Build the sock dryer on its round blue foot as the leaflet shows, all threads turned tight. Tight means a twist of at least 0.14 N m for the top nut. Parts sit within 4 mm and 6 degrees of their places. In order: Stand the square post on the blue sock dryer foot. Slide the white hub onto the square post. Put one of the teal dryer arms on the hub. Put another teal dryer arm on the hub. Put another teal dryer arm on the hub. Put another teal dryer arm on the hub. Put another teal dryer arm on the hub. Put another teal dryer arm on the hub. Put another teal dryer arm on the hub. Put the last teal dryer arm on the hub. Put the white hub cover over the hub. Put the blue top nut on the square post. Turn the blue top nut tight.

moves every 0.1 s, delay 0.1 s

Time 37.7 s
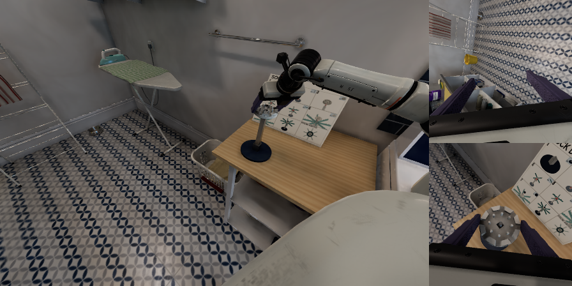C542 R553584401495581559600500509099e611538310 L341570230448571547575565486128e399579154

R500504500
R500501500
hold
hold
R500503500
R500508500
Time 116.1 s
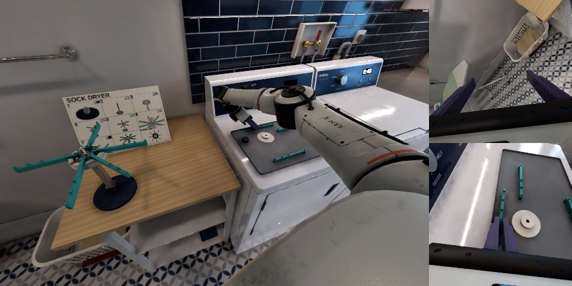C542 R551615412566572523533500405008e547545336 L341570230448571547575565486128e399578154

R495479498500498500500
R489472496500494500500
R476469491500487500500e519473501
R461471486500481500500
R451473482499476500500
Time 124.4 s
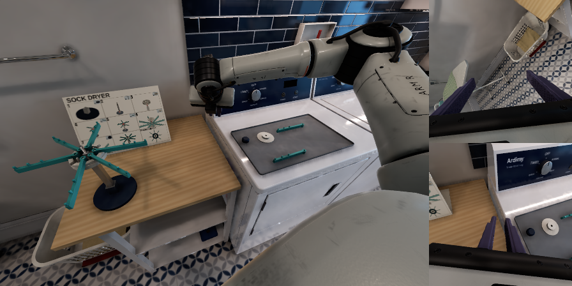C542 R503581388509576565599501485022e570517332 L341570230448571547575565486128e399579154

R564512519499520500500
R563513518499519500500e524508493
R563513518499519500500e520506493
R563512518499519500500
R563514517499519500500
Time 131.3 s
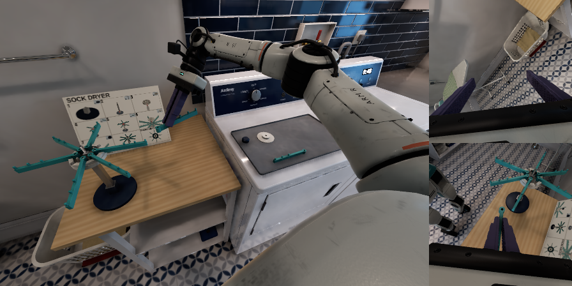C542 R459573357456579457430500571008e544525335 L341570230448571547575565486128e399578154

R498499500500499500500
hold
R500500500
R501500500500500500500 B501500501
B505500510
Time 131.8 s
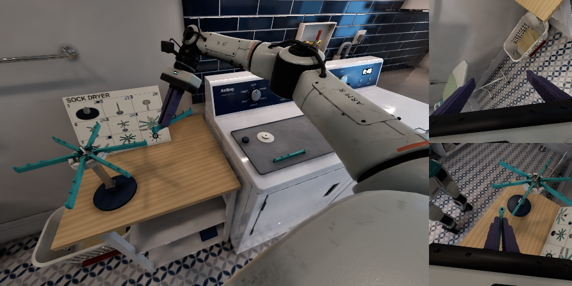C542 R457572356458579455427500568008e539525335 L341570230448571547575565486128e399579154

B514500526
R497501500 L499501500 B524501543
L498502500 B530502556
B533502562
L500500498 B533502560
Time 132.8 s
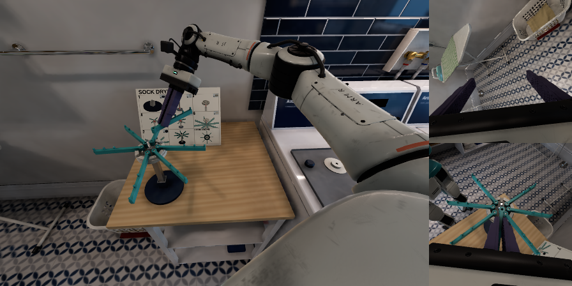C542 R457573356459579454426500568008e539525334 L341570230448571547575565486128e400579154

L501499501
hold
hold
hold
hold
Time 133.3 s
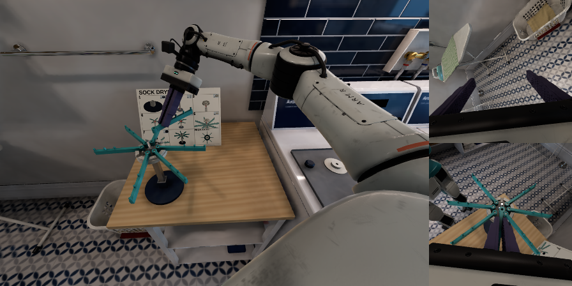C542 R457572356458579455427500568008e539525335 L341570230448571547575565486128e399579154

R499510499
R498520498
R498521498
R499516498
R499511499
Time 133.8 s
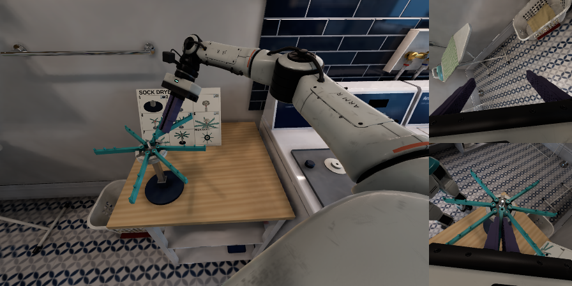C542 R456579355458579455426500568008e540528335 L341570230448571547575565486128e399579154

R500507500
hold
hold
hold
R500500500500499500500
R500501499
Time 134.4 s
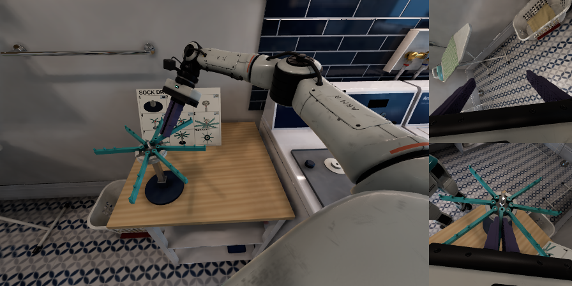C542 R456582355458579455427500568008e540530336 L341570230448571547575565486128e399579154

R499503499
R500505500
R500507500
R500507500
R500504500
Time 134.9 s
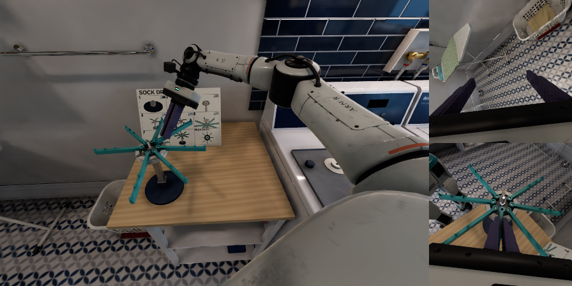C542 R456585355458579454426500567008e540531336 L341570230448571547575565486128e399579154

hold
R500500500
hold
R500501500500500500514
R500504500
R500506500
R500504500
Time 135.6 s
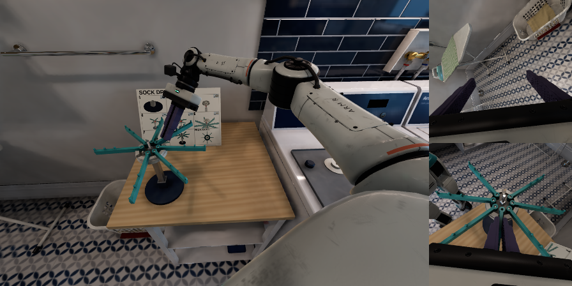C542 R456587355459579454426500567008e540532336 L341570230448571547575565486128e399579154

hold
hold
hold
hold
R500489500
R501478500
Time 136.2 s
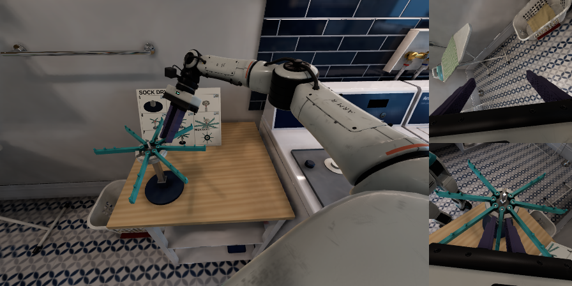C542 R456587355459579454426500567022e540532336 L341570230448571547575565486128e399578154

R503470501500503500500
R508470503500507500500
R517478506500515500500
R525488509500523500500e559489499
R532496511500528500500e566490494
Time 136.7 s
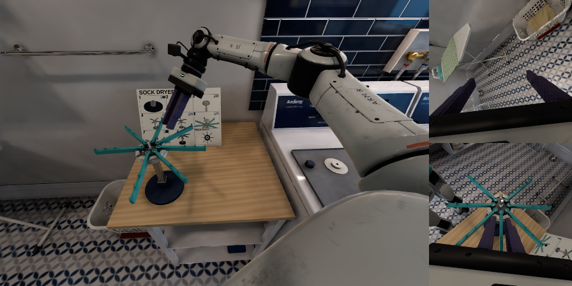C542 R461573357451579463439500579022e550526336 L341570230448571547575565486128e399579154

R535500512500530500500
R536502512500531500500
R536503512499532499500
R536503512499532499500
R537504512499531500500
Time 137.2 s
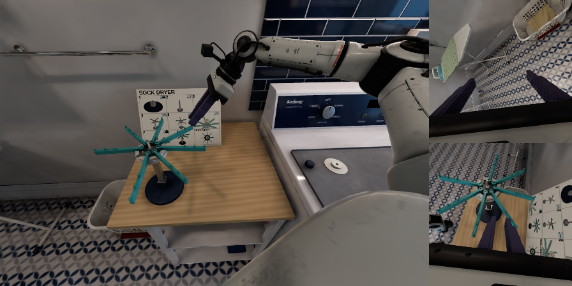C542 R481574364439580497494500600022e584523329 L341570230448571547575565486128e399579154

R539505512499531500500
R540505513499531499500
R540506513499532499500
R540507512499532499500
R541507512499532499500
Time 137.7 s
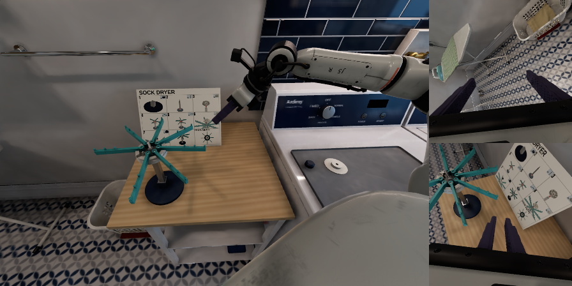C542 R503577371448580531552500585022e604527317 L341570230448571547575565486128e399579154

R542507512499532499500
R542508511499532499500
R542509510500532499500
R543509510499532499500
R543509510499532499500
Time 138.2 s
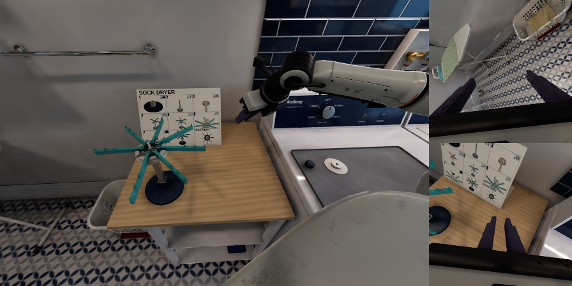C542 R526581376476580554592500540022e611532310 L341570230448571547575565486128e399579154

R543510509499532499500e499497500
R543511507499532500500
R543510507500532500500
R543512506499532499500
R543512506499532500500
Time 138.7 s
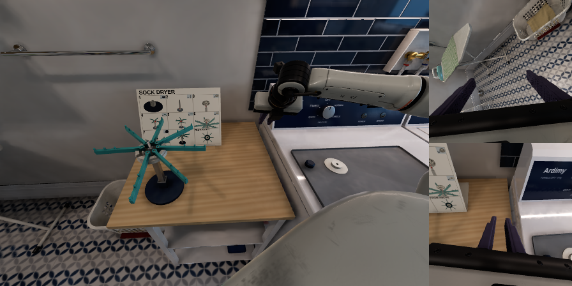C542 R553587381515582556597500474022e610531311 L341570230448571547575565486128e399578154

R542513505499532500500
R542513504499532500500
R542514504500532500500e491494508
R542515504500532500500
R540514503500532500500
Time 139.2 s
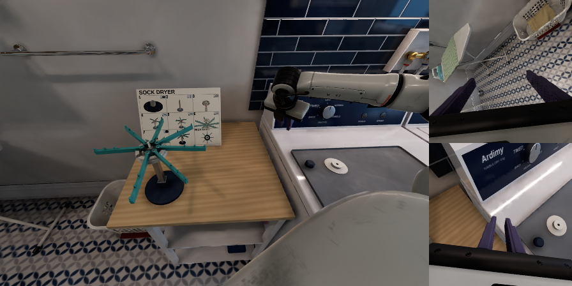C542 R574594384541582539568501427022e608530314 L341570230448571547575565486128e399578154

R540515502499531500500
R539515503499531500500
R537515502500530500500
R534515502500528500500
R525511501500521500500
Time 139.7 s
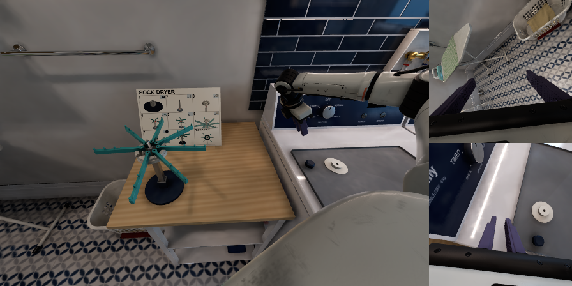C542 R596602385555583508514500401022e601530319 L341570230448571547575565486128e399578154

R515506501501513500500
R507503501
R502501500500501500500
R500500500500500500500
hold
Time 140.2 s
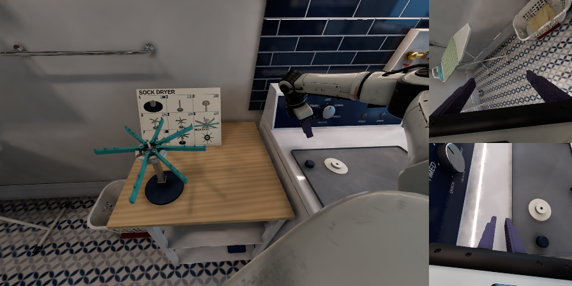C542 R602605385556583498497500400022e598531322 L341570230448571547575565486128e399578154

B499500500
B494500501
R501499500 B486500502
B475500503
B465500505
B457500507
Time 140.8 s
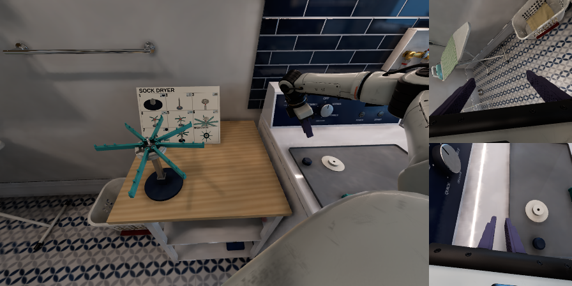C542 R602605385556583498497500400022e598531321 L341570230448571547575565486128e399578154

B450500508
B443499508
B439499509
B436499510
B434500510
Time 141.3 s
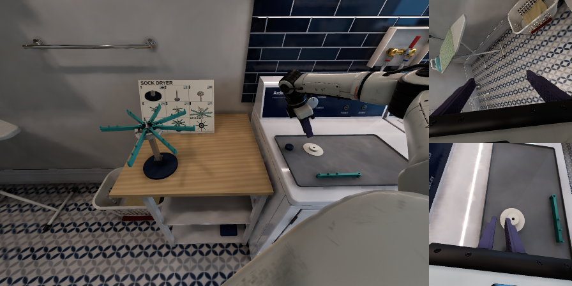C542 R602605385556583498497500400022e599531319 L341570230448571547575565486128e401578151

B435500510
B437499509
B440499509
B445500508
B451500508
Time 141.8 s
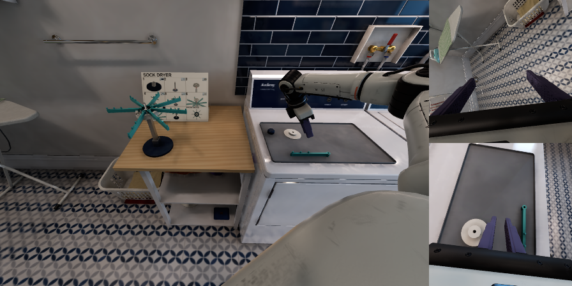C542 R602605385556583498497500400022e598531322 L341570230448571547575565486128e399579154

B459500506
B468500505
B477500504
B487500502
hold
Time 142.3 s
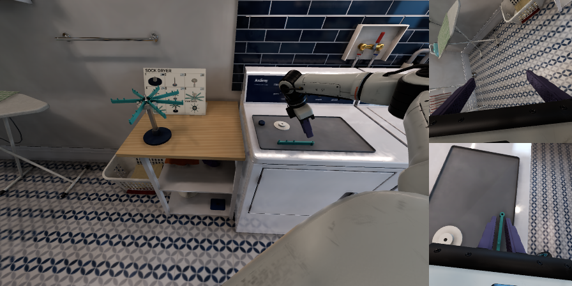C542 R602605385556583498497500400022e598531322 L341570230448571547575565486128e399579155

R499501501
hold
hold
hold
hold
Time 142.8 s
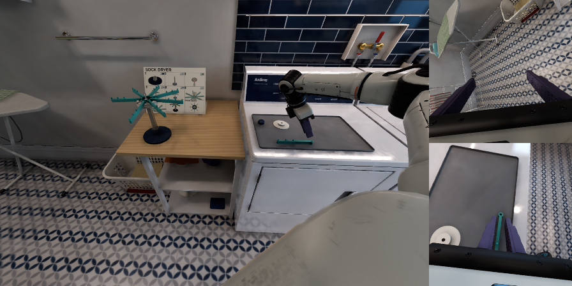C542 R602605385556583498497500400022e598531322 L341570230448571547575565486128e399578154

hold
R499512500
R499524500
R500526501
R500521501
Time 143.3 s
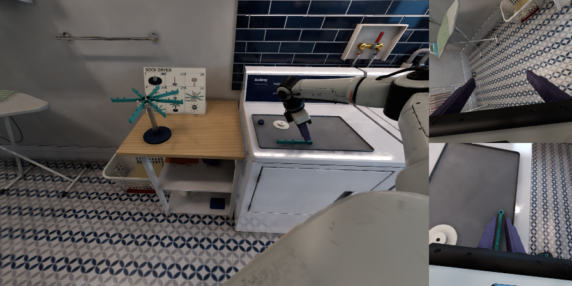C542 R601612385556583498497500400022e597532323 L341570230448571547575565486128e399578154

R499514500
R499507500
hold
hold
R500500500500500500478
hold
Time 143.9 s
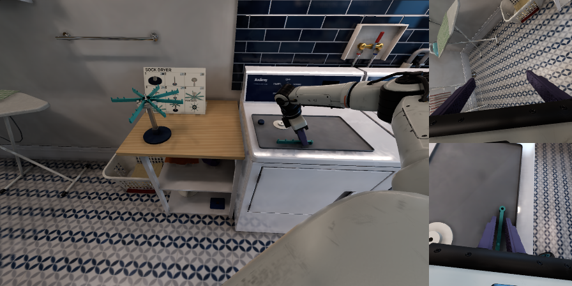C542 R601617385556583498497500400022e595534324 L341570230448571547575565486128e399578154

hold
hold
hold
hold
R500492500
R501481500
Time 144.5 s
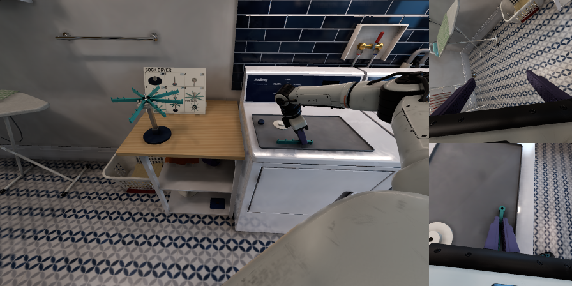C542 R601617385556583498497500400008e595534324 L341570230448571547575565486128e399578154

R502469502500501500500
R504458506500503500500
R507449511500505500500
R509444514500506499500
R510443516500506499500
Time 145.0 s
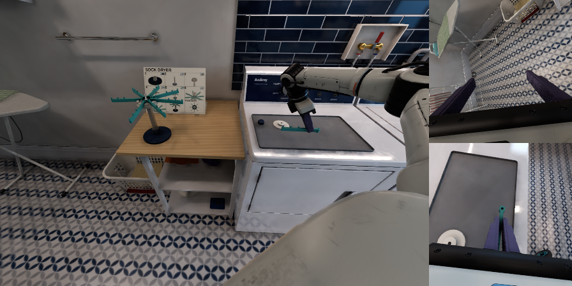C542 R603598388555583496493500400008e596530323 L341570230448571547575565486128e399578154

R509446516500506499500
R507460512500505499500
R504475507500503499500
R503488504
hold
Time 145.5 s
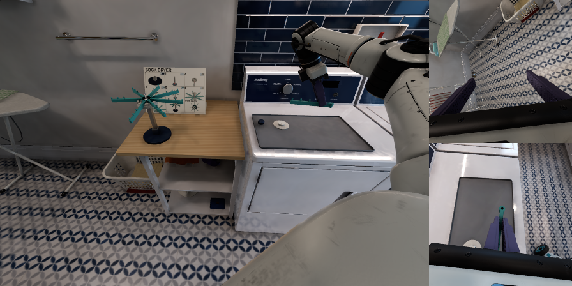C542 R607573395554583490483500401008e585522328 L341570230448571547575565486128e399578154

R500500500
hold
R500500500
B502500505
B504500515
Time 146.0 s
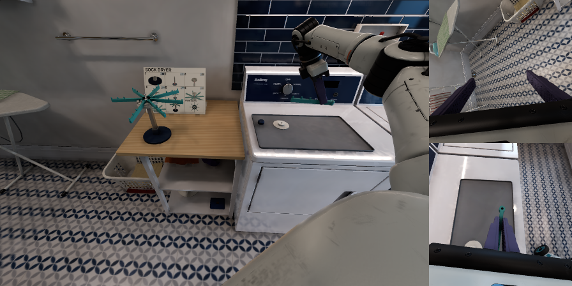C542 R608572395555583490483500401008e585522328 L341570230448571547575565486128e399578154

B506500525
R498500501 L499501499 B508500535
B510501544
R498500501 B512501552
B513501559
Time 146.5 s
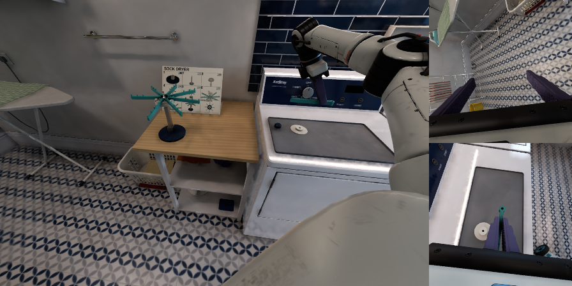C542 R607573396555583490483500401008e584522328 L341570230448571547575565486128e399579154

L500500499 B515501565
R500499500 B516501570
B517501574
R499500500 B517501577
R499500500 B518501578
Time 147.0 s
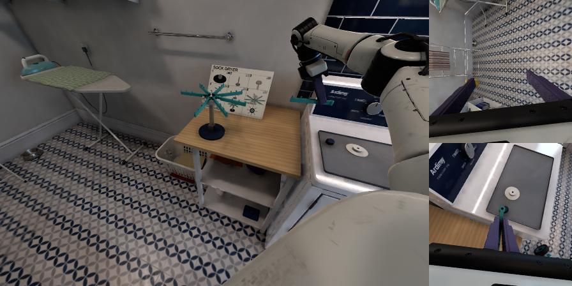C542 R607572396555583490483500401008e580522332 L341570230448571547575565486128e401579152

B518501577
B517501575
B516501573
B516501569
B515501563
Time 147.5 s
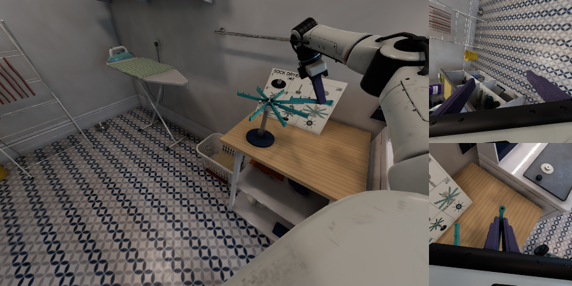C542 R607572396555583490483500401008e584522329 L341570230448571547575565486128e400579154

R501500500 B513501555
L500500500 B511501548
B509500539
R501500500 B506500530
L500500501 B504500520
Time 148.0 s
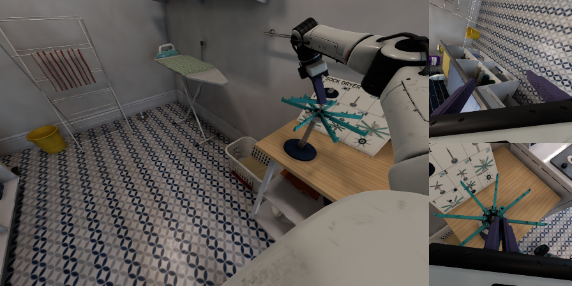C542 R607572396555583490483500401008e583522329 L341570230448571547575565486128e400579153

R502500499 B502500510
L500500501
R501500499 L501499501
hold
hold
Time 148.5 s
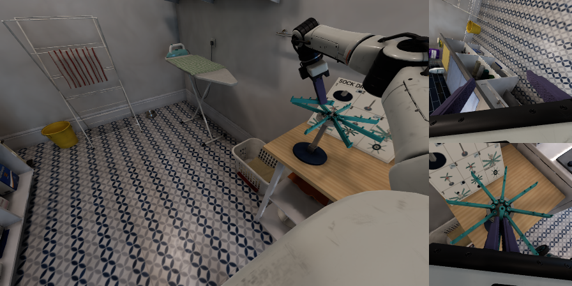C542 R607572395555583490483500401008e585522328 L341570230448571547575565486128e399578154

R500502500
R500510501
R499519501
R499520501
R499517501
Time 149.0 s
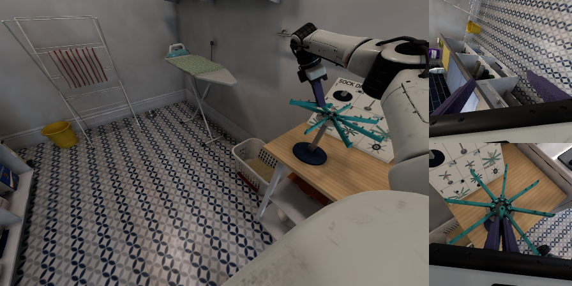C542 R607577396555583490483500401008e585524329 L341570230448571547575565486128e399578154

R499511500
R500506500
hold
R500501500
hold
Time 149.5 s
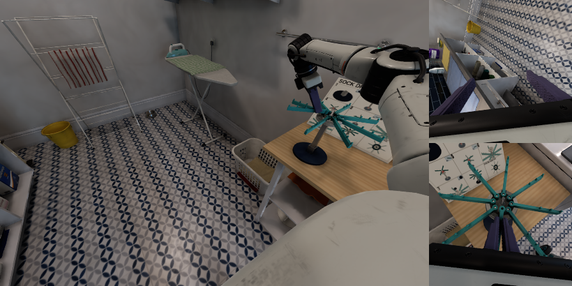C542 R607582396555583490483500401008e586526329 L341570230448571547575565486128e399578154

hold
R500500501
R500501501
R500503500
R500505500
R500507500
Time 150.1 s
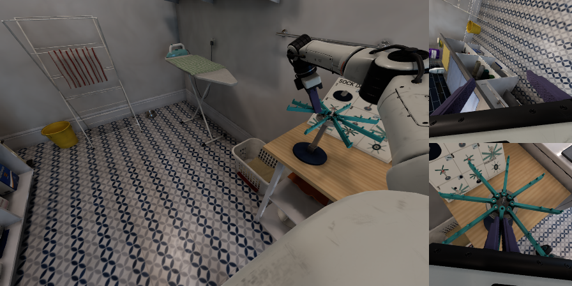C542 R607583396555583490483500401008e585526329 L341570230448571547575565486128e399578154

R500506500
R500504500
hold
hold
hold
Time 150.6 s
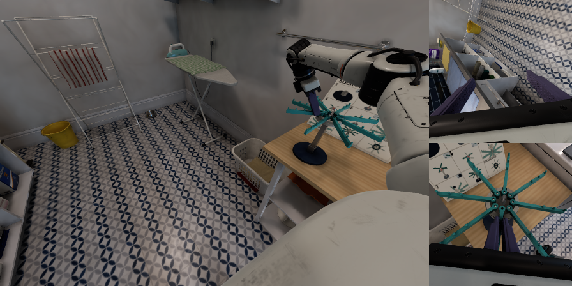C542 R607586396555583490483500401008e585527329 L341570230448571547575565486128e399578154

R500503500500500500514
R500506500
R500505500
hold
hold
hold
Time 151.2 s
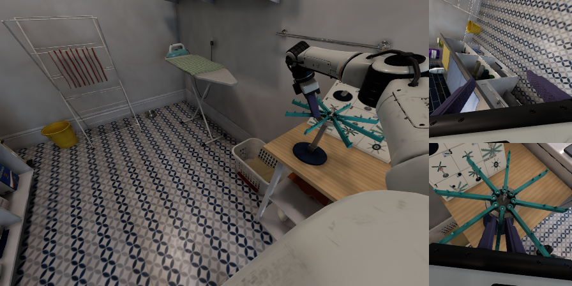C542 R607587396555583490483500401022e586528329 L341570230448571547575565486128e399578154

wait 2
R500493500
R500485500
R499475500
R500469500500500500530
R500473500
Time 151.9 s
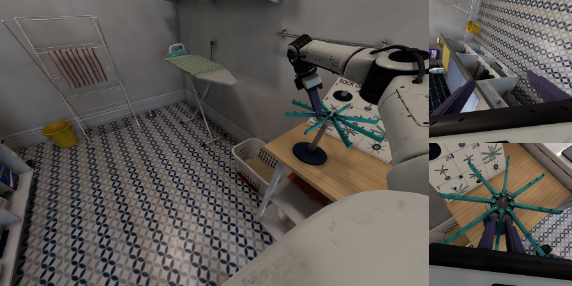C542 R607581396555583490483500401022e585525329 L341570230448571547575565486128e399578154

R500482500
R500491500
hold
hold
hold
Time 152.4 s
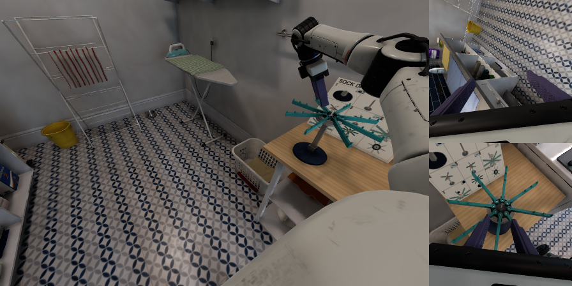C542 R607572396555583490483500401052e584522329 L341570230448571547575565486128e399578154

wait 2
B501500498
B503500492
B507500484
B511500476
R501501500 L500500502 B514500468
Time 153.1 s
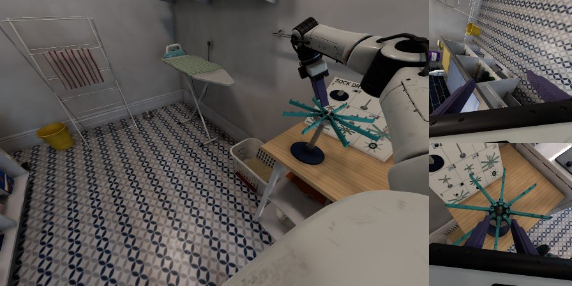C542 R607572396555583491483500401052e584522329 L341570230448571547575565486128e399579155

B517499460
B521499453
R501500501 L500500501 B524499447
B526499441
R500500500 B528498436
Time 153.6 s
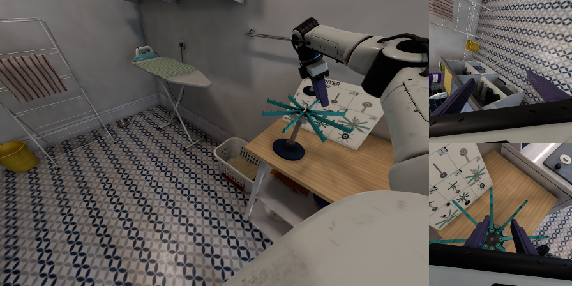C542 R608572396555583491483500401052e584522329 L341570231448571547575565486128e399578154

R501501499 B530498431
L501500501 B532498427
R501500500 B534497424
L500500501 B535497422
B535497420
